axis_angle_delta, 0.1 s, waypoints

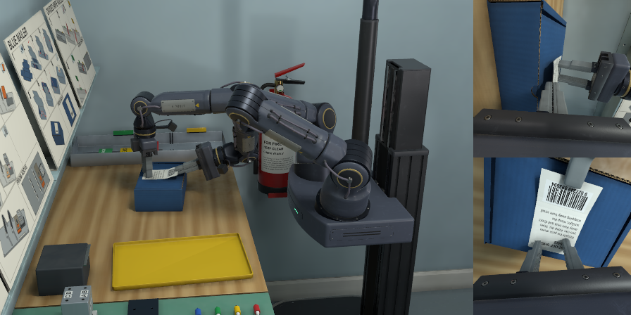R 630 -107 868, 0 0 -100, -24 97 0, 35. L 528 -96 872, 94 -10 -31, 31 -4 95, 0. Base. Camera 585 1734 1641, -12 -92 -37, -99 13 0

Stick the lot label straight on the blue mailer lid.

right position: 0.0 -0.1 -0.6; rotation: -0.13 0.74 -0.66 0.2
left position: 0.0 0.0 0.0; rotation: -0.20 0.45 0.87 0.4; gripper: 0.8
base: 0.0 0.0 0.0
